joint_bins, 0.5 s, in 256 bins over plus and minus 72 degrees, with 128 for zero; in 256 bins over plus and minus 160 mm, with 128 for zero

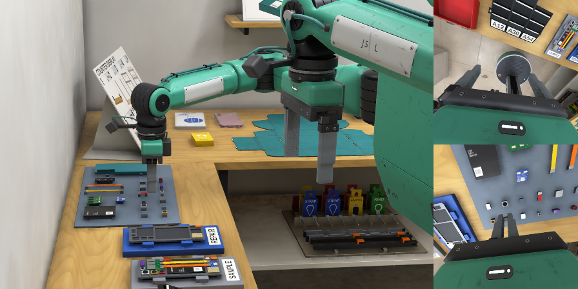R joints 86 72 -90 101 88 -87 39, 547 -463 66, 0 -1 -100, -17 -99 1, 9. L joints 126 48 -95 116 121 -100 69, 448 202 333, 0 0 -100, 0 -100 0, 110. Torso joints 547. Camera 845 1102 649, -27 -92 -29, -96 28 1

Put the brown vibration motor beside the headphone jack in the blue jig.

127 118 129 151 126 126 161 18 128 128 128 128 128 128 128 255 126
